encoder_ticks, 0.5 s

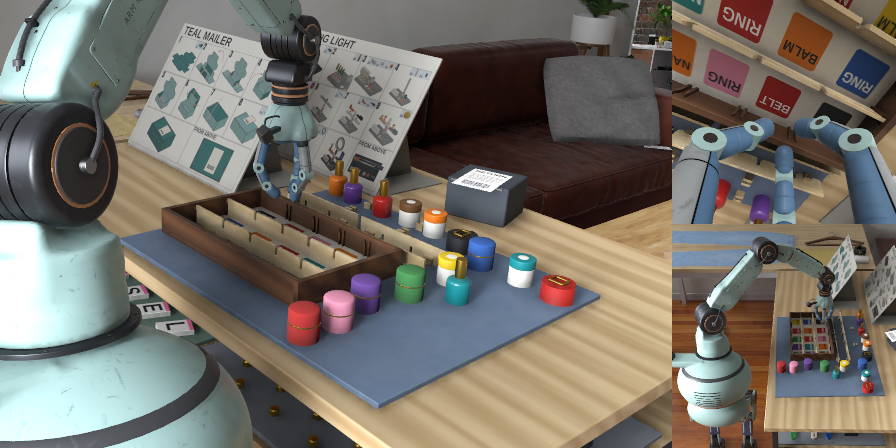R joints 64 39 85 11 52 -68, 227 -515 81, -2 -1 -100, 100 -3 -2, 23, tips 0 -19 146, 17 10 147, -17 10 146. Torso joints 188. Base. Camera -789 271 518, 70 -62 -36, -64 -76 6
2772,2487,3017,2168,2637,1277,23,0,-19,146,17,10,147,-17,10,146,188,0,0,2048

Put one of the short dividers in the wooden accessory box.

2806,2551,2910,2174,2683,1663,23,0,-19,146,17,10,147,-17,10,146,188,0,0,2048
